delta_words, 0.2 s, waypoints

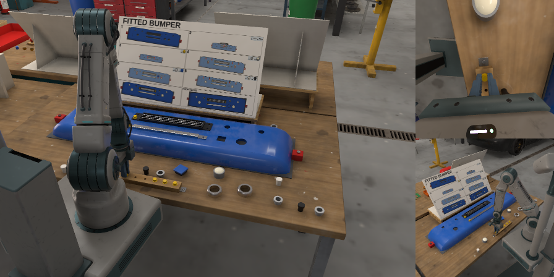R -314 859 1001, 0 100 0, 26 0 97, 13. Base. Camera 890, 0 57 82, 100 0 0

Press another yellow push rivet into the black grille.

R left 1 up 13 away 1 close 13 B500500500
